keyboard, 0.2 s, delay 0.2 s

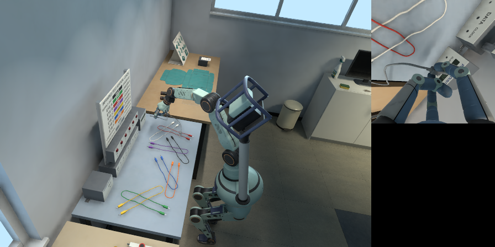R -112 1111 1499, -45 89 2, -89 -45 9, 18, tips 0 26 105, 14 3 145, -11 2 144. Base. Camera 1236, 6 61 79, 100 -10 0

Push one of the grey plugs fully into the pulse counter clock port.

> a10 f23 s6 q1 x15
